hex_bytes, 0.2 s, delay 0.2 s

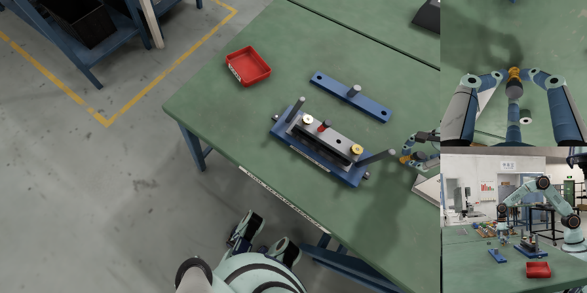R 544 502 161, 0 100 -1, 61 1 79, 19, tips 0 -17 146, 16 9 146, -15 8 146. Base. Camera 534, 0 93 36, 100 0 0

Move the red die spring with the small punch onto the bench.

800800800800800800C178008008007E87FB7FE80D7F27FE800800800
